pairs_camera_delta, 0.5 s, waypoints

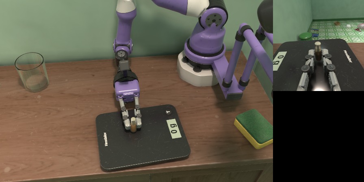R -9 79 732, 16 82 -55, -99 12 -11, 14. Camera 623, 0 -70 -72

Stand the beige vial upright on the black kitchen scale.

position x=+0 y=+4 z=+4 rotation rx=+0.1 ry=+0.0 rz=+0.0 grip=-14
